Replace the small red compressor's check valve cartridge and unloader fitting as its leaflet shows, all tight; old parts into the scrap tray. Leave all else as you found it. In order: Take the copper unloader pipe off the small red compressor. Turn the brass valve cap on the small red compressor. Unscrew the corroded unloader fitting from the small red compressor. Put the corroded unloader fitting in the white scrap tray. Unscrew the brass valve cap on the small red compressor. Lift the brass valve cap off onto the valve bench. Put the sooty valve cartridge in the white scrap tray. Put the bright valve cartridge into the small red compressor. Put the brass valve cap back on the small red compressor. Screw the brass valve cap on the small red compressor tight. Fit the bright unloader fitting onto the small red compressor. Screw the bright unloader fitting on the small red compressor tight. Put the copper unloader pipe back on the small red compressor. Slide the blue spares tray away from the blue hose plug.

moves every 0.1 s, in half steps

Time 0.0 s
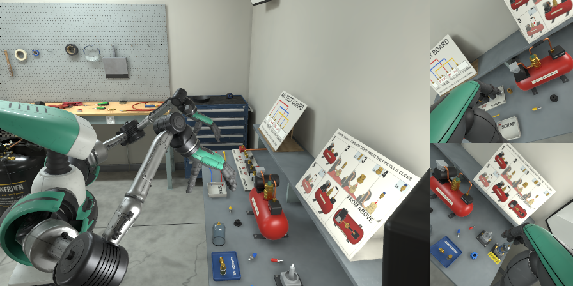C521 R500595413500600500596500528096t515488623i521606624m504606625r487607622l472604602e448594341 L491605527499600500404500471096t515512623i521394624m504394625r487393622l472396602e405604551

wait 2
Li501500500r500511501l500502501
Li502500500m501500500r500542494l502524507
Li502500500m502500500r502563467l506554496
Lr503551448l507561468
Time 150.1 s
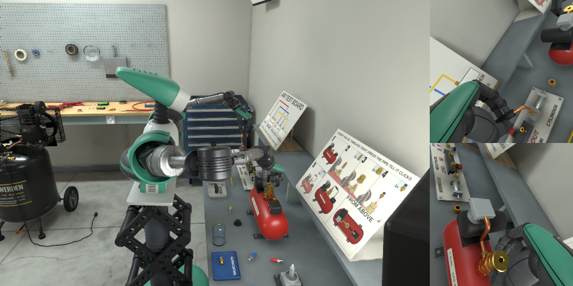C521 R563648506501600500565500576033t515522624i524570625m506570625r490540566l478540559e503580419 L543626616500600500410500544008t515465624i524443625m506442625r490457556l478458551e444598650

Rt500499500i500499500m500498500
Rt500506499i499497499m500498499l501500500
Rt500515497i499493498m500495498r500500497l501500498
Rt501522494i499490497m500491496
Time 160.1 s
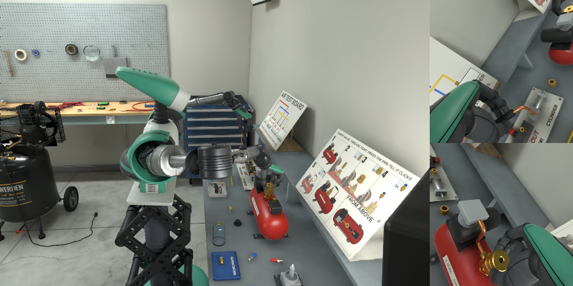C521 R562649507500600500589500546027t513526624i525567625m506569625r490540560l479539554e505579422 L543626616500600500410500544008t515465623i523442625m506442625r490457556l478458551e444598650

R503500497498602501500i496478492r500501497l500501498
R503500497497616499500t510542481m499478491l500501498
R504500494497624499500t515542480m499477490r500501498
R502498495497628499500t520542480r500501498l500501498
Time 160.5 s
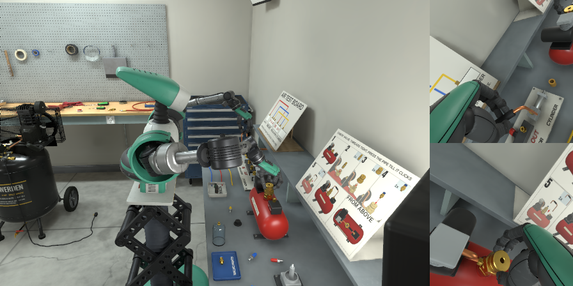C521 R563649507500600500598500480023t502528622i527564625m506567625r490541558l479540552e512577433 L543626616500600500410500544008t515465623i523442625m506442625r490457556l478458551e444598650

R499498498498628501500e546496611
R500498504498626501500t525541480i494479492m498483492r499501499l500501499
R500496511498624501500t517536484i495481493r499502499e531508607
R507494516498622501500t516535483i495477492m499487495e521506600
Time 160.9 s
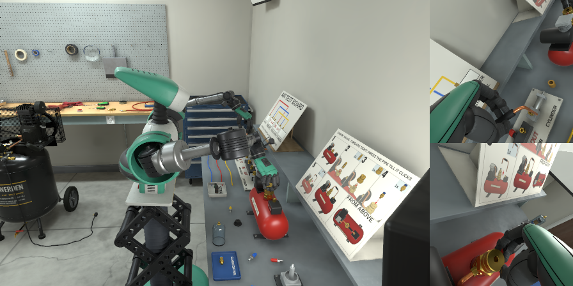C521 R561649504500600500548500412001t504543618i525563624m506554619r490542556l478541551e519578452 L542625615500600501410500544008t515465623i523442625m506442625r490457556l478458551e444598650

R515494518498604501500t515528487e514510579 L506504508498500501500
R510496517500578500500i496478491m499487495 L507504506
R506498519502560499500t515516492i496479491m498483492
R504498518502554499500i495479491m498481491
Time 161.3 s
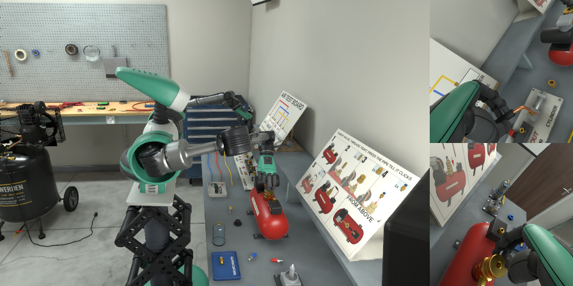C521 R562649504500600499489499401000t503557613i527556624m506560624r490543556l478542551e521581463 L543625615500600500410500544008t515465623i523442625m506442625r490457556l478458551e444598650

R505498520502554499500t516515492i493481492m499479490
R505496522503554501500m502477489
R504496523503554501500t515513493i496480491m501476488
R502496519503554501500i494479491m497474487
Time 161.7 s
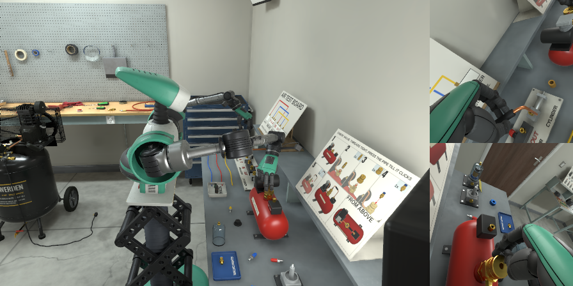C521 R563648504500600499452499412000t508564611i525555625m508563627r490543556l478542551e522585467 L543625615500600500410500544008t515465623i523442625m506442625r490457556l478458551e444598650

R500498520503552501500t511509495m497473486e503510521
R497498521503552501500i495479490e501506517
R496498524504554498500t509510495i495480490
R496498524504554498500m496472485
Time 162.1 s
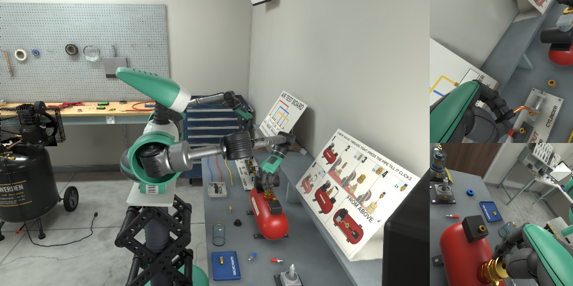C521 R563648504500600498423499436000t511565611i524551624m508563627r490543556l478542551e523587468 L543625615500600500410500544008t515465623i523442625m506442625r490457556l478458551e444598650

R497500523504554500500m496471485
R498500525504554500500t508509494
R498500525504554500500 Lt502488496i500506498m499506497
R499498527504552498500t507509494
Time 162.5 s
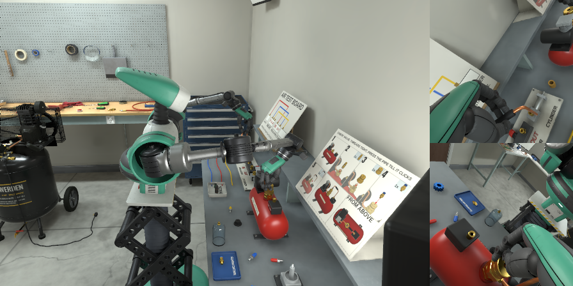C521 R563648503500600498405499469000t512566611i523548623m510564628r490543556l478542551e523589466 L543625615500600501410500544008t515465623i524442625m506442625r490457556l478458551e444598650

R499498527504538498500
hold
Ri496487493
hold
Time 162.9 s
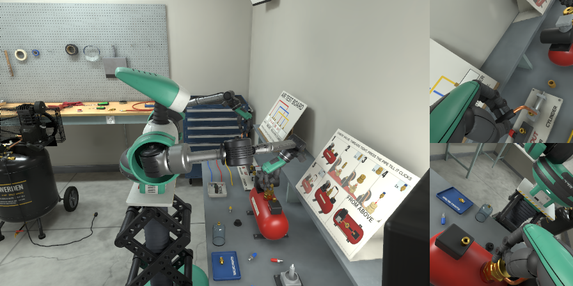C521 R562648503500600498401499485000t512566611i523546623m510564628r490543556l478542551e523590463 L543625615500600501410500544008t516465623i525442625m505442625r490457556l478458551e444598650

hold
R502498523t506506496i496488494m495471485
R501496517t506502499i497491495m495473487
R501494508t505499501i497493496m496475488
R503490501t506498502i498495497m497476489
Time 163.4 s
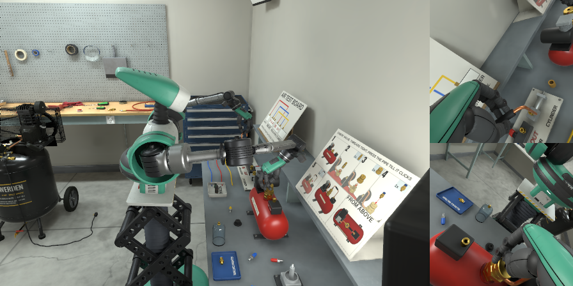C521 R562648502499600498401499485000t511565612i521545622m506563628r490543556l478542551e523590462 L543625615500600500410500544008t516465623i525442625m505442625r490457556l478458551e444598650

R503480503t505489506i501503500m500485492r500499502l500499501
R506470508t503470511i503520504m504500496r500498507l501498506
R509466516t501457511i504529504m504513497r500498506l501498505
R507472521t501457511i503524504m501514498r500499507l501499507
